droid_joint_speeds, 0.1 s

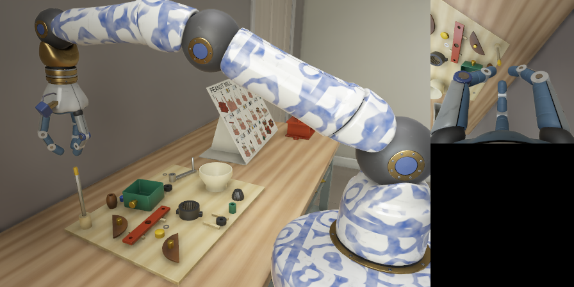R joints -17 55 -18 39 15 82 6, 690 123 221, 9 1 -100, 100 0 9, 25, tips 0 -20 146, 18 10 146, -17 10 146. Torso joints 581. Base. Camera 78 539 475, 46 -81 -35, -87 -49 -2

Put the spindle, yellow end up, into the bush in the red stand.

[0.02, 0.09, 0.02, -0.01, 0.01, -0.08, 0.00, 0.83, 0.000, 0.000, 0.000, 0.000, 0.000, 0.000, 0.000, 0.000, 0.000, 0.000, 0.000, 0.000, 0.00]
